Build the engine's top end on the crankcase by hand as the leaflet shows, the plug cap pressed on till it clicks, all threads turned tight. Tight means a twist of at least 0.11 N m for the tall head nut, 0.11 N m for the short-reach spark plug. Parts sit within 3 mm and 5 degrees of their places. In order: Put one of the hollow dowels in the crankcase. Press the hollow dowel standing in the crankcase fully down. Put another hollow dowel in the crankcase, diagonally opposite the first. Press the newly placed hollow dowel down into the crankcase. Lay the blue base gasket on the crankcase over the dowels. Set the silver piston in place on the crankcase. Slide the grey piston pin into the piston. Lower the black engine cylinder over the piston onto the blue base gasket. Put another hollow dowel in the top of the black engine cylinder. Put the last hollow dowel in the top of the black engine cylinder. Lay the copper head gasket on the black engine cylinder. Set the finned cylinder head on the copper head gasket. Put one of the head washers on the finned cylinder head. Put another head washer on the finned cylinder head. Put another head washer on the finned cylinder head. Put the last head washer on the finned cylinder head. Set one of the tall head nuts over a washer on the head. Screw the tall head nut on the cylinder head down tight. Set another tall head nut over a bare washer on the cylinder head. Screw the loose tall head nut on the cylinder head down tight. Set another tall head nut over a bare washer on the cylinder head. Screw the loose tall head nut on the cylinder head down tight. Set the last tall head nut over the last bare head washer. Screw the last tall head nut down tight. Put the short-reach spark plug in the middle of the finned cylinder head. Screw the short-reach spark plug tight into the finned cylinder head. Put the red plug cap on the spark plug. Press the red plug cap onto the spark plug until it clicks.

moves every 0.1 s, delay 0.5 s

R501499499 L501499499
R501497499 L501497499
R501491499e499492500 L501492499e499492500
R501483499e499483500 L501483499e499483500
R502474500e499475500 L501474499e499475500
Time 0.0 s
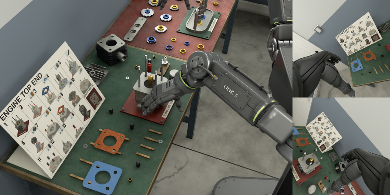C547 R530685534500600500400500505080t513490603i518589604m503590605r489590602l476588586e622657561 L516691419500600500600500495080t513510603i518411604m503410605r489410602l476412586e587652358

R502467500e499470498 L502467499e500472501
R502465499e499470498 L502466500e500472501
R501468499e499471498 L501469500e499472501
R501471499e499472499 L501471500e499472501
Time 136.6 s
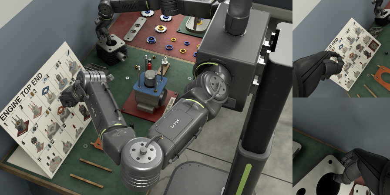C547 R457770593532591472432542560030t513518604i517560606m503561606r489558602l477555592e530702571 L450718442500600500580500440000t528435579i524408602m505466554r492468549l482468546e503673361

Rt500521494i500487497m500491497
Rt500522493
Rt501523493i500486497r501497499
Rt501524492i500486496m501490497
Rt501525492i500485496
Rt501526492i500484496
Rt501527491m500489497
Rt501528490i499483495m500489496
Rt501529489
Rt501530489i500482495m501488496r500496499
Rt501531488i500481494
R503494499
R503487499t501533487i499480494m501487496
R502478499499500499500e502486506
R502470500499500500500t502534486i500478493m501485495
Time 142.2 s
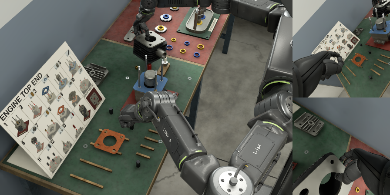C547 R502750574531591473432541560027t511522604i521563606m502561604r489558602l477553591e581691560 L496718423501600499580499440000t528435579i524408602m505466554r492468549l482468546e550673341

hold
Rt499538481i504468488r500496499
hold
R501492498
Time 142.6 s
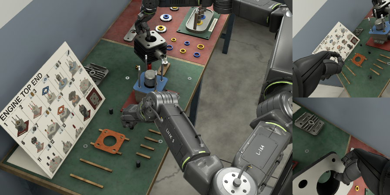C547 R503749574531591473431541560027t514521604i514563606m502560604r489555602l477553591e581691559 L497718423500600499580499440000t528435579i524408602m505466554r492468549l482468546e550673341

R501484494498498499500
R501472488498496499500e500484502
R501457481498494500500e501471504 Le497499502
R501446476498492500500e501460503
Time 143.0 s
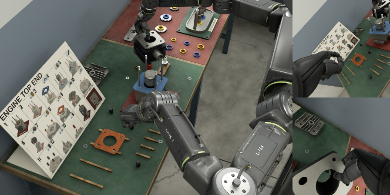C547 R503749574531591473431541560027t515522604i514563606m502560604r489555602l477554592e581691559 L497718423500600500580500440000t528435579i524408602m505466554r492468549l482468546e550673341

R500437472498491500500e499452499 Le498491502
R500435469498490499500e497451494
R500435467498489499500t500538481i501469488l500501500e496449490 Le499501503
R499437463498489499500e495451485
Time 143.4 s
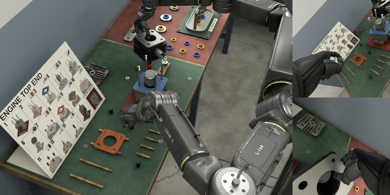C547 R503748574531591473431541559027t513521604i516563606m502560604r489556602l477554592e581690560 L496718423500600499580499440000t528435579i524408602m505466554r492468549l482468546e550674341

R499445455498489499500e494453481
R498454447498489499500e492457477
R498467440498488499500t500538481i504468488l500499500e490466476
R498476436499489499500e488478477
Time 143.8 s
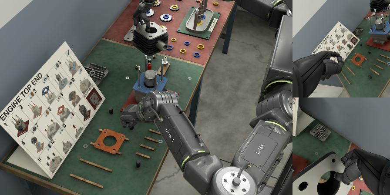C547 R502730565532592476424540552027t513522604i516563606m502560604r489556602l477554592e583676562 L497718423500600499580499440000t528435579i524408602m505466554r492468549l482468546e550673341

R497483433498489499500e485485476
R497485433498490499500t500538481i500470488m502485495e484488475
R498487435498490499500e484486472
R499489442498491499500i497472489l500501500e485487472
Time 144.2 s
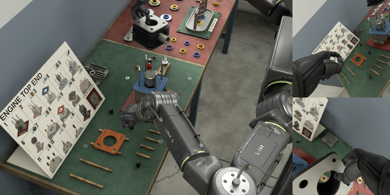C547 R502713551535592480418540541027t513522604i513563606m502560604r488555602l477555592e582660558 L497718423500600499580499440000t528435579i524408602m505466554r492468549l482468546e550673341

R500498458498493499500t505539480i491479492r501490497
R501505475t509540480i488482493
R501506490t510539480i489480492l500499500
R502503498t508539481i494476491r501490497
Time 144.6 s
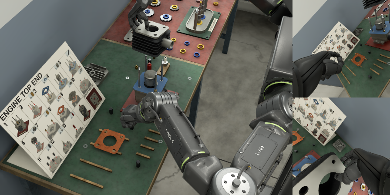C547 R501708533536592484414540532027t511521604i518562606m502560604r489556602l477554592e578653550 L497718423500600500580499440000t528435579i524408602m505466554r492468549l482468546e550673341

hold
hold
R502494500500500498500i499475490m501483493l500502500
hold
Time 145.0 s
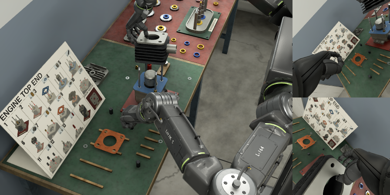C547 R500707514537592487411539523026t508521604i523559605m504560604r489560603l477555592e575650544 L497718422500600500580500440000t528435579i524408602m505466554r492468549l482468546e550673341

hold
R502496501500500498500t504539480i495479492m500483494r501491498l500499500
hold
hold
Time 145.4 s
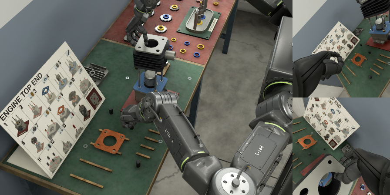C547 R499710514537592487411539522026t512521604i518559605m503561605r489559603l477553592e574650544 L496718423500600500580499440000t528435579i524408602m505466554r492468549l482468546e550673341

hold
hold
R502494500t503540479i496477491l500501500
R502495500
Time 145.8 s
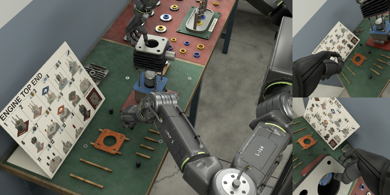C547 R499709514538592487411540523025t513520604i523556604m504561605r489559603l477555592e574650543 L496718423500600500580500440000t528435579i524408602m505466554r492468549l482468546e550673341

R502496501499502498500
hold
R503497501500503498500l500499500
R503497501500503498500
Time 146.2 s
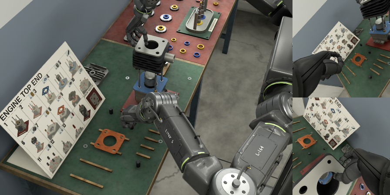C547 R499710514538592488411540523026t514520604i521558605m502561605r489558603l477554592e574650543 L496718423500600500580500440000t528435579i524408602m505466554r492468549l482468546e550673341

R503497501500503498500
R502497502499503498500
R502497502499503499500
R502498502499503499500
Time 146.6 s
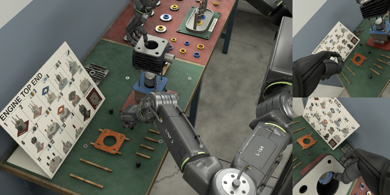C547 R499710514538592487411540524026t514520604i520558605m502561605r489558603l477555592e574650543 L496718423500600500580500440000t528435579i524408602m505466554r492468549l482468546e550673341

R502497501499503499500
R502497501499503498500
hold
Rm502482493r501491497l500501500
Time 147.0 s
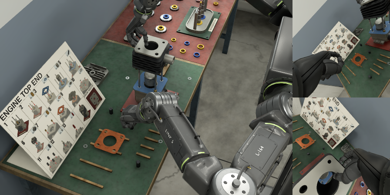C547 R500710514538592486412540527026t514520604i520558605m502561605r489558603l477554592e574650543 L496718423500600500580500440000t528435579i524408602m505466554r492468549l482468546e550673341

hold
hold
hold
R503495500
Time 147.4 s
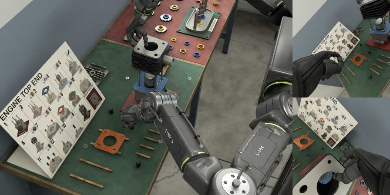C547 R499711514537592485413540530026t514520604i520558605m502561605r489559603l477554592e574650543 L496718423500600500580500440000t528435579i524408602m505466554r492468549l482468546e550673341

hold
R504495501
hold
hold
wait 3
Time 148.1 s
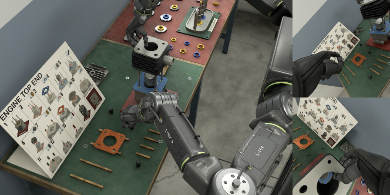C547 R500711514537591484414540530026t514520604i520558605m502561605r489558603l477554592e574651543 L496718423500600500580500440000t528435579i524408602m505466554r492468549l482468546e550673341

hold
hold
hold
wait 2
R501495500499499499500
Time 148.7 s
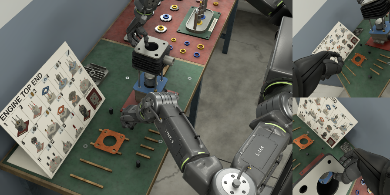C547 R500711514537591484414540530027t514520605i520558604m502561605r489558603l477554592e574650544 L496718423500600500580500440000t528435579i524408602m505466554r492468549l482468546e550673341

hold
R501495500498499498500
hold
R502495500498499498500
hold
R502495501499499498500
R502495501499499498500
hold
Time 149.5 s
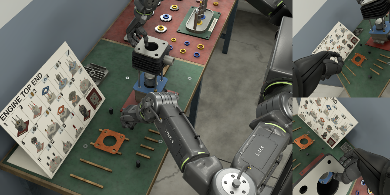C547 R500711514537591484413541529027t514520605i520558604m502561605r489558603l477554592e574651544 L497718423500600500580500440000t528435579i524408602m505466554r492468549l482468546e550673341

R502495500498499498500
hold
R502495500498499498500
hold
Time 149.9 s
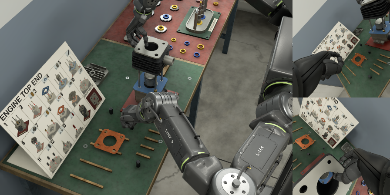C547 R500711514538591484413541528027t514520605i520558604m502561605r489558603l477554592e574651544 L496718423500600500580500440000t528435579i524408602m505466554r492468549l482468546e550673341

R502495500499499498500
R502495501499499498500
hold
R501495500498499498500
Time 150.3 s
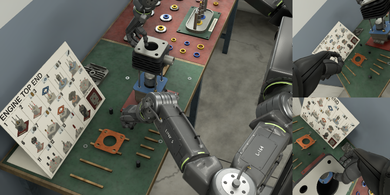C547 R499711514539591484413542527027t514520605i520558604m502561605r489558603l477554592e574652544 L496718423500600500580500440000t528435579i524408602m505466554r492468549l482468546e550673341

hold
R502495500
hold
hold
hold
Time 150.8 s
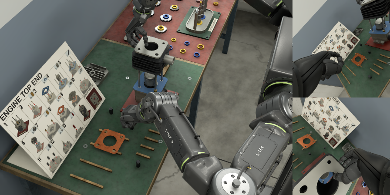C547 R499711514540590484413543525027t514520605i520558604m502561605r489559603l477554592e573652544 L496718423500600500580500440000t528435579i524408602m505466554r492468549l482468546e550673341

hold
hold
hold
hold
R502495501499500498500
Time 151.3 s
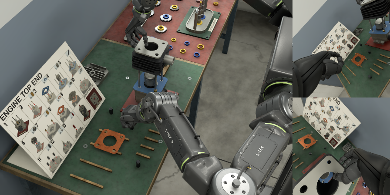C547 R499711514540590483413543524027t514519605i520558604m502561605r489559603l477554592e573652544 L496718423500600500580500440000t528435579i524408602m505466554r492468549l482468546e550673341

R502495501499500497500
hold
R502495500499500497500
hold
R502495501499501497500
hold
R502495501499500497500
R502495501499500497500
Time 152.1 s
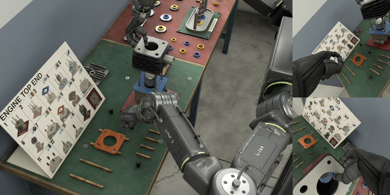C547 R499711514541590483414544524028t514519605i520558604m502561606r489559603l477554592e573653543 L496718423500600500580500440000t528435579i524408602m505466554r492468549l482468546e550673341

hold
hold
hold
hold
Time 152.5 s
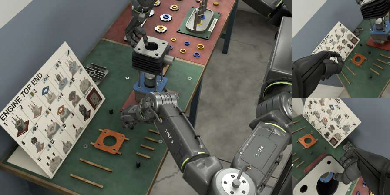C547 R499711514542589483414545525028t514519605i520558604m502561606r489559603l477554592e572653543 L496718423500600500580500440000t528435579i524408602m505466554r492468549l482468546e550673341

hold
R502495500
hold
hold
